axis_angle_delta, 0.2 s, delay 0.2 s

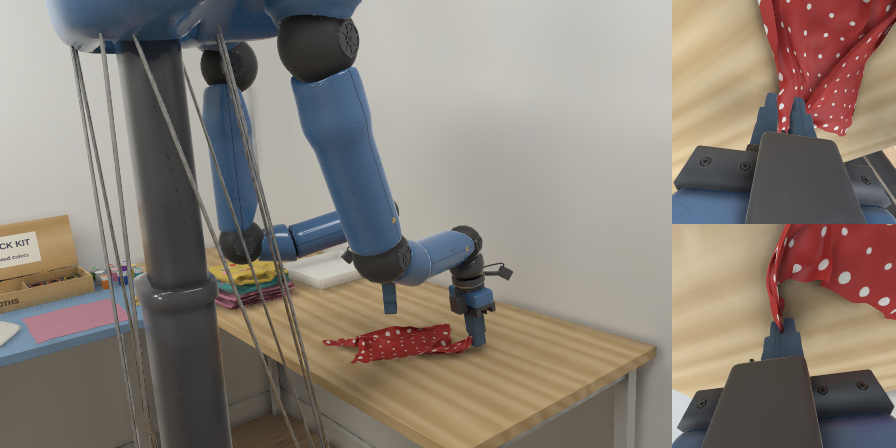R 506 -9 824, 14 0 -99, 0 100 0, 3. L 387 155 878, 2 -2 -100, -53 -85 0, 18. Base. Camera -304 -1041 1368, 42 88 -20, 89 -44 -7

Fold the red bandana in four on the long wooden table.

right position: 0.0 0.0 0.0; gripper: 0.5
left position: 6.3 -1.6 -0.8; rotation: -0.02 -0.04 -1.00 13.4; gripper: 1.0
base: 0.0 0.0 0.0
